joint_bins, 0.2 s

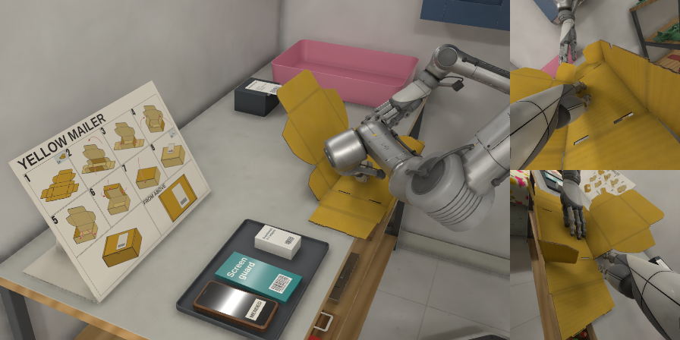R joints -2 14 0 107 36 -76 -38, 489 -303 817, -2 -3 -100, 75 66 -3, 39, tips 30 105 101, 30 155 104, 5 166 110, -19 156 105. L joints 27 23 -57 85 62 -46 -41, 517 5 761, 1 -9 -100, -11 99 -9, 39, tips 30 -104 101, 29 -155 104, 5 -165 111, -19 -156 105. Torso joints 881. Base. Camera 211 1111 1512, 40 -75 -52, -88 -48 2

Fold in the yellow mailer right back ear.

134 122 111 136 104 106 150 96 128 128 128 129 127 128 128 128 128 128 128 128 128 128 128 128 128 128 128 90 128 126 127 128 128 128 128 128 128 128 128 128 128 128 128 128
